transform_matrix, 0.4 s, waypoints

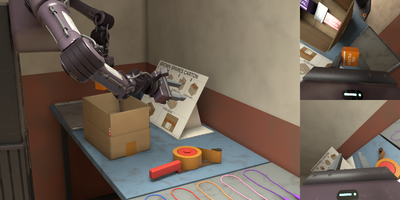R 520 -115 1098, 86 39 -33, 11 -77 -63, 50. L 261 293 1041, 1 0 -100, -77 64 -1, 47. Base. Camera 162 -1506 1511, 17 94 -30, 98 -18 -1
right matrix: 0.499 0.109 0.860 0.520 -0.510 -0.765 0.393 -0.115 0.701 -0.635 -0.326 1.098; gripper: 0.050
left matrix: -0.639 -0.769 0.006 0.261 -0.769 0.639 -0.001 0.293 -0.003 -0.006 -1.000 1.041; gripper: 0.047
base: 0.000 0.000 0.000

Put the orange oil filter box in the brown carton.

right matrix: 0.499 0.109 0.860 0.521 -0.510 -0.765 0.393 -0.115 0.701 -0.634 -0.326 1.098
left matrix: -0.993 -0.120 0.004 0.276 -0.120 0.993 -0.006 0.245 -0.003 -0.006 -1.000 1.073; gripper: 0.037
